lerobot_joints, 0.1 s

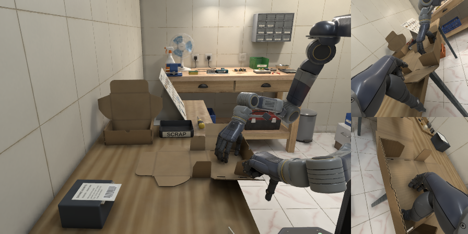R joints 23 21 -51 93 24 -69 -13, 475 -19 817, 1 0 -100, 72 70 1, 66, tips 14 10 124, 20 90 125, 4 94 124, -12 92 122, -27 93 108. L joints 17 22 25 82 58 -109 -85, 463 242 877, 21 -42 -88, -40 79 -47, 71, tips 15 12 123, 15 -104 124, 6 -44 75, -10 -39 70, -21 -38 63. Torso joints 587. Base. Camera 699 874 1289, 0 -95 -32, -100 1 -1
{"right_j1.pos": 22.7, "right_j2.pos": 20.9, "right_j3.pos": -51.2, "right_j4.pos": 93.1, "right_j5.pos": 24.5, "right_j6.pos": -69.1, "right_j7.pos": -13.4, "right_grip.pos": 69, "right_thumb_x.pos": 14.4, "right_thumb_y.pos": 10.5, "right_thumb_z.pos": 124.5, "right_index_x.pos": 20.0, "right_index_y.pos": 89.5, "right_index_z.pos": 124.9, "right_middle_x.pos": 3.7, "right_middle_y.pos": 93.9, "right_middle_z.pos": 124.2, "right_ring_x.pos": -12.5, "right_ring_y.pos": 91.8, "right_ring_z.pos": 122.0, "right_little_x.pos": -27.3, "right_little_y.pos": 92.9, "right_little_z.pos": 107.9, "left_j1.pos": 16.6, "left_j2.pos": 22.2, "left_j3.pos": 24.8, "left_j4.pos": 82.3, "left_j5.pos": 58.3, "left_j6.pos": -108.8, "left_j7.pos": -84.6, "left_grip.pos": 74, "left_thumb_x.pos": 14.8, "left_thumb_y.pos": 12.4, "left_thumb_z.pos": 122.9, "left_index_x.pos": 15.0, "left_index_y.pos": -103.9, "left_index_z.pos": 124.3, "left_middle_x.pos": 6.0, "left_middle_y.pos": -43.5, "left_middle_z.pos": 74.6, "left_ring_x.pos": -9.7, "left_ring_y.pos": -39.3, "left_ring_z.pos": 69.7, "left_little_x.pos": -20.6, "left_little_y.pos": -38.4, "left_little_z.pos": 62.6, "t1.pos": 587.0, "forward.pos": 0.0, "left.pos": 0.0, "turn_left.pos": 0.0}

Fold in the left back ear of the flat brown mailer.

{"right_j1.pos": 22.5, "right_j2.pos": 20.6, "right_j3.pos": -51.6, "right_j4.pos": 91.0, "right_j5.pos": 24.4, "right_j6.pos": -69.3, "right_j7.pos": -13.7, "right_grip.pos": 76, "right_thumb_x.pos": 15.3, "right_thumb_y.pos": 3.3, "right_thumb_z.pos": 124.5, "right_index_x.pos": 21.0, "right_index_y.pos": 90.7, "right_index_z.pos": 125.1, "right_middle_x.pos": 3.7, "right_middle_y.pos": 90.9, "right_middle_z.pos": 125.6, "right_ring_x.pos": -12.5, "right_ring_y.pos": 91.2, "right_ring_z.pos": 121.9, "right_little_x.pos": -27.3, "right_little_y.pos": 93.2, "right_little_z.pos": 107.6, "left_j1.pos": 14.8, "left_j2.pos": 23.8, "left_j3.pos": 27.1, "left_j4.pos": 84.2, "left_j5.pos": 57.7, "left_j6.pos": -110.8, "left_j7.pos": -82.1, "left_grip.pos": 57, "left_thumb_x.pos": 14.8, "left_thumb_y.pos": -0.6, "left_thumb_z.pos": 123.9, "left_index_x.pos": 15.0, "left_index_y.pos": -91.9, "left_index_z.pos": 125.3, "left_middle_x.pos": 6.0, "left_middle_y.pos": -43.4, "left_middle_z.pos": 74.2, "left_ring_x.pos": -9.7, "left_ring_y.pos": -40.3, "left_ring_z.pos": 66.3, "left_little_x.pos": -21.5, "left_little_y.pos": -39.3, "left_little_z.pos": 60.1, "t1.pos": 585.3, "forward.pos": 0.1, "left.pos": 0.0, "turn_left.pos": 0.0}
